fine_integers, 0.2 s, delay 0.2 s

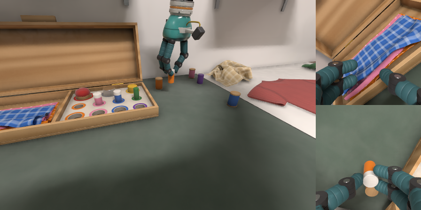R 565 -258 88, 14 2 -99, -26 97 -2, 12, tips 0 -14 146, 12 15 146, -12 15 147. L 485 243 84, 88 -10 -47, -41 -66 -63, 29, tips 0 24 145, 12 -23 147, -12 -23 147. Base. Head -24 30. Camera 183 -37 208, 79 -35 -50, -41 -91 0
56524,-25814,8818,-3910,29757,5,1208,0,-1430,14566,1152,1479,14649,-1151,1497,14707,48512,24306,8389,-21875,10583,-13806,2917,0,2368,14538,1152,-2263,14660,-1152,-2256,14667,0,0,0,-4179,5239

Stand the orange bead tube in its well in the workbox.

51495,-20204,8796,-5036,29653,142,0,0,-912,14351,1152,1092,14535,-1152,901,14508,48523,24319,8378,-21881,10577,-13797,2982,0,2377,14536,1152,-2354,14683,-1152,-2295,14622,17,-7,-3,-4177,5239
